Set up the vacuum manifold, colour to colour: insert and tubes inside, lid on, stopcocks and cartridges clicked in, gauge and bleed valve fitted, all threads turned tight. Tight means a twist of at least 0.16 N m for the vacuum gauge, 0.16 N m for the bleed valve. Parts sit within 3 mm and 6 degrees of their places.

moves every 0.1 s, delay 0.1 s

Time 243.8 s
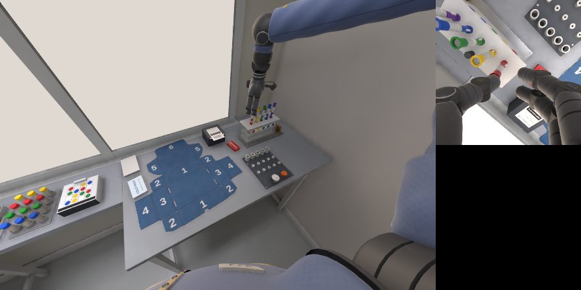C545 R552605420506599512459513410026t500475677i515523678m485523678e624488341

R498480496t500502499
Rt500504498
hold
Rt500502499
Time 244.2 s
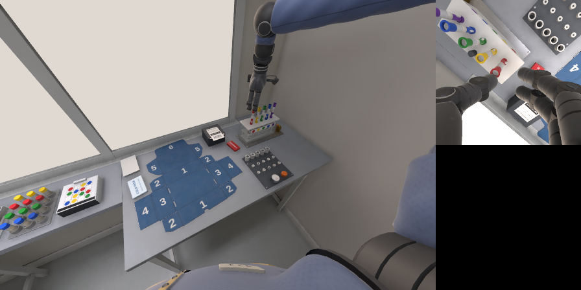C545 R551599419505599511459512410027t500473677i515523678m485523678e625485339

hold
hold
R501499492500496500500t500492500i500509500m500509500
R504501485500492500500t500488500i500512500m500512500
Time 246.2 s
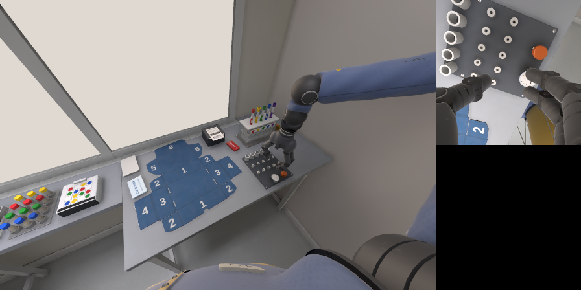C545 R571642356499600501570501429049t500463677i515535678m485535678e664517318

R504516481499491499500e512521494
R502510488499495499500e510520496
R501505494
hold
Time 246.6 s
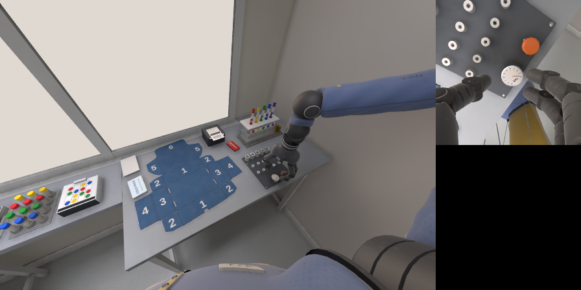C545 R573649347500600499580500440049t500463677i515535678m485535678e667524317

R499499499500500500500
hold
hold
R499503498501500500500
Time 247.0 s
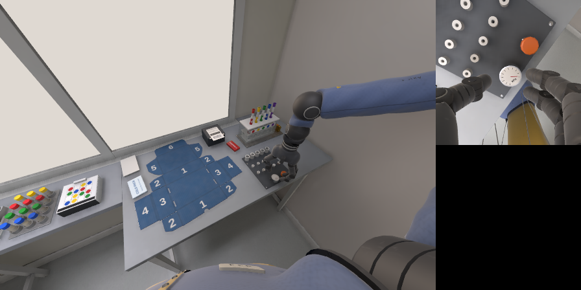C545 R573650347500600499580499440049t500463677i515535678m485535678e668525317

R499509498
R499515498
R499517498
R499515498
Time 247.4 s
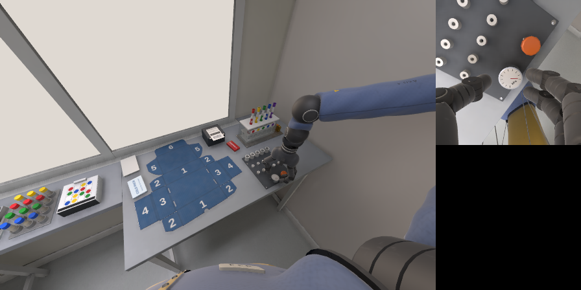C545 R573653347500600500580500440049t500463677i515535678m485535678e667527318

R498509499
R499504499
hold
hold
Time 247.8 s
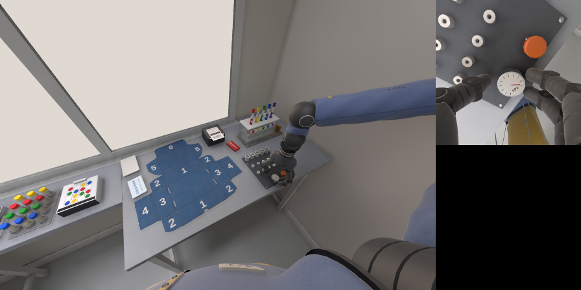C545 R573659347500600500580500440049t500463677i515535678m485535678e667530319

hold
Rt500505500i500495500m500495500
hold
Rt500505500i500495500m500495500
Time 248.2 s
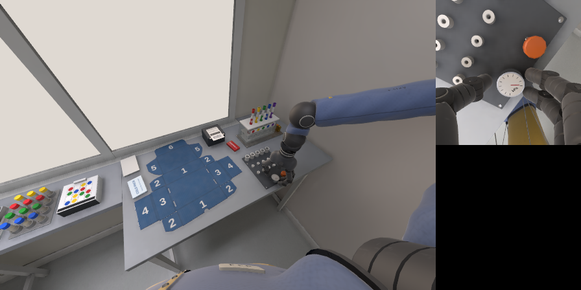C545 R573659347500600500580500440044t500466677i515533678m485532678e667530319

Rt500505500i500495500m500495500
Rt500505500i500495500m500495500
Rt500505500i500495500m500495500
Rt500501500i500499500m500499500
Rt500503499i500497499m500498499
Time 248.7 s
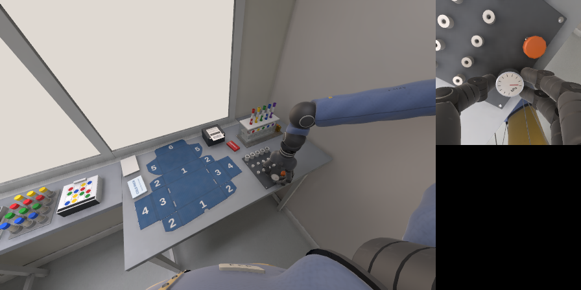C545 R573658347500600500580500440034t500471677i515527679m485527678e667530319

Rt500505498i500496499m500497499
hold
R499494499t500506499i500495499m500496499
R499488499
R500479504e505491491
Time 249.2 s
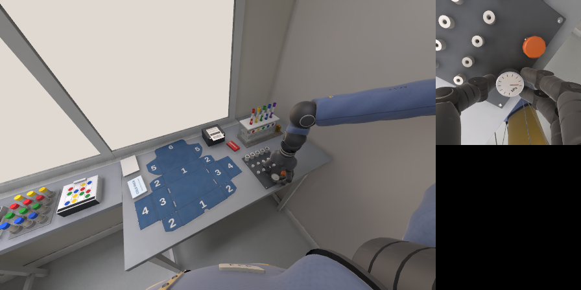C545 R573657347500600500580500440033t500472677i515527678m485527678e667530319

R502470514t500505498e505488490
R504463525e504485490
R506461533500500500500e503485491
R507462538e501486494
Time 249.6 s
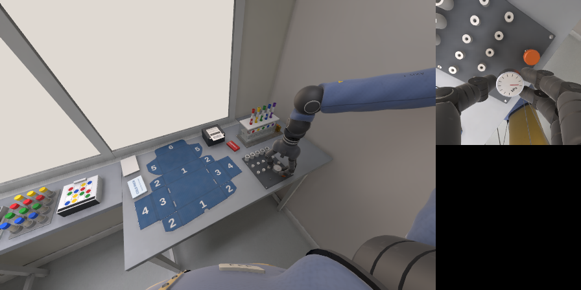C545 R575645355500600500580500440032t500472677i515527678m485527678e668524316

R508463540e497485498
R508464541
R508465541
R508467542
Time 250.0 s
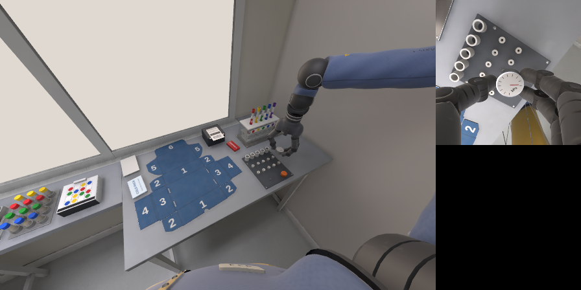C545 R579630372499600500580500440032t500472676i515527678m485527678e666517315

R509468543e490486507
R509469544e487484509
R509470544e485485511
R509471545e484487513
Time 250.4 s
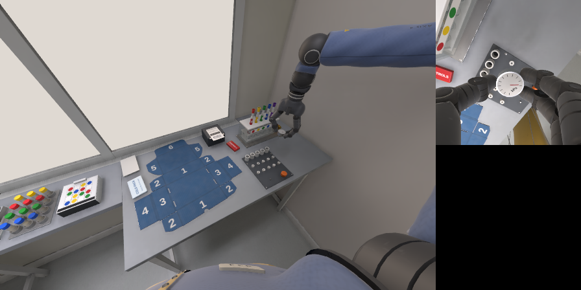C545 R584617391499600499580500440032t500472676i515527678m485527678e662511318

R509472546e480480513
R509475547e475474514
R509476548e473478516
R509478548e473486519
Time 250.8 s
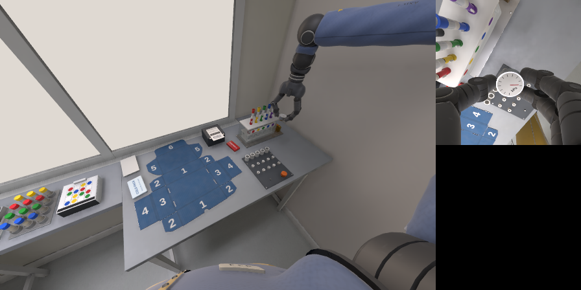C545 R588607411499600499580500440032t500472676i515527678m485527678e653502324

R510481548e473493522
R511485550e470496525
R511490551e467499527
R510497551e465504530
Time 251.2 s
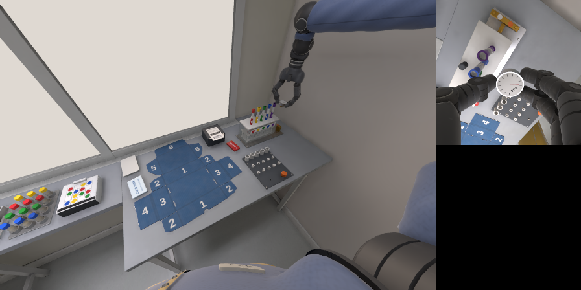C545 R594600432499600499580500440032t500472676i515527678m485527678e641496333

R510504551e463509532
R509516547e465518532
R508528541e468526532
R507538532e477534528
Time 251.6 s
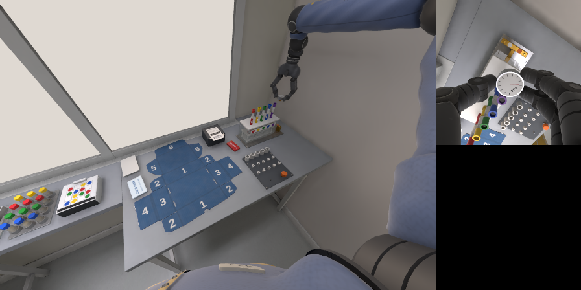C545 R599604453499600499580500440032t500472676i515527678m485527678e626499346

R505544523
R503543513
R501536505
R500527500
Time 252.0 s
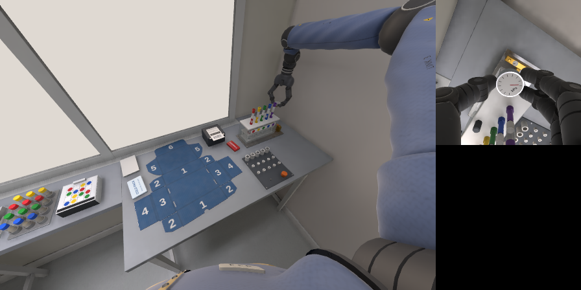C545 R601621462500600499580500440032t500472676i515527678m485527678e619511354

R499521499
R499513498
hold
R499500498
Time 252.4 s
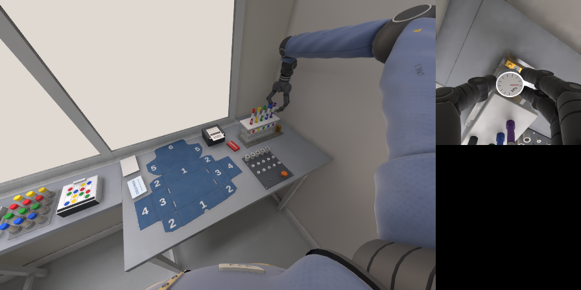C545 R601629463500600500580500440032t500472676i515527678m485527678e620516356

hold
hold
R499506499
R499515499
R500527499500501499500
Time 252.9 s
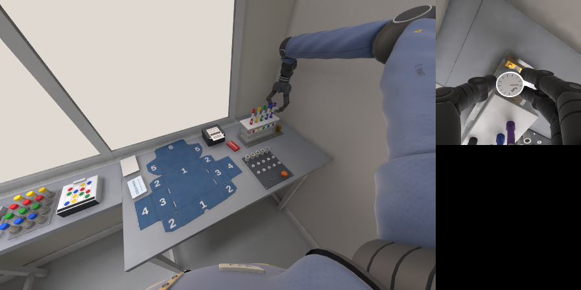C545 R601631463500600500580500440032t500472676i515527678m485527678e620517356

R501533499
R500531499
R499523498
R499512498501501499500e499520505
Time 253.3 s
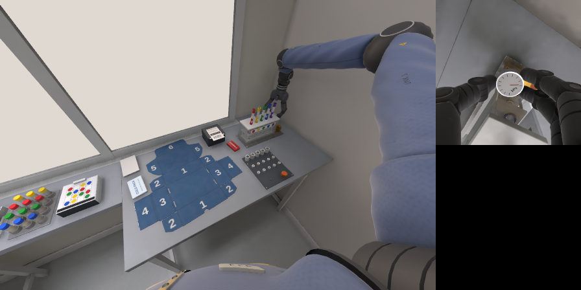C545 R602644463501600499580499440032t500472676i515527678m485527678e620524358

R499505498501503499500e500518504
R499501498500506500500
R499500499500509501500
R499500499500508500500
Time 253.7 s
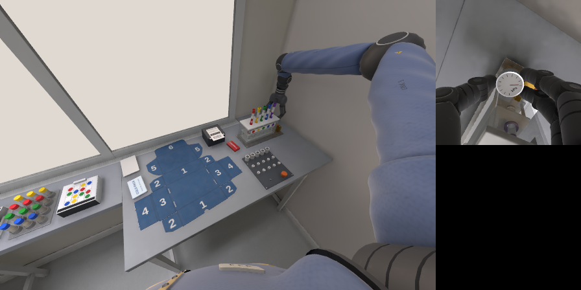C545 R602648463501600500577499436032t500472676i515526678m485527678e621529359

R499500499500506500500
hold
hold
R499500498t500503500i500496499
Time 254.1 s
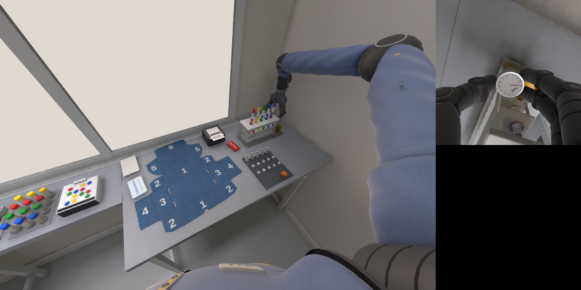C545 R602648463501600500571499430032t500472676i515526678m485527678e621530359

Rt500501500i500499500m500499500
Rt500499500i500501500m500501500
Rt500498500i500502500m500502500
Rt500497500i500504500m500504500
Rt500496500i500504500m500504500
hold
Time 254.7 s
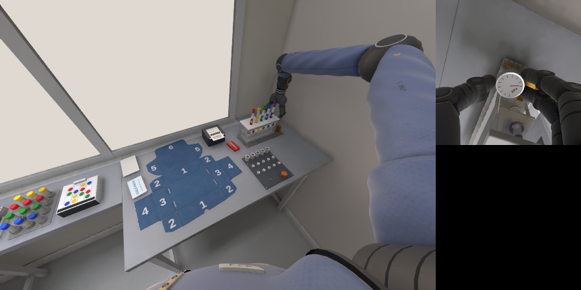C545 R602648463501600500571499430037t500470677i515529678m485529678e621530359

Ri500503500
R499498499500501500500t500499500
R499499499501505501500
R499499498502509500500
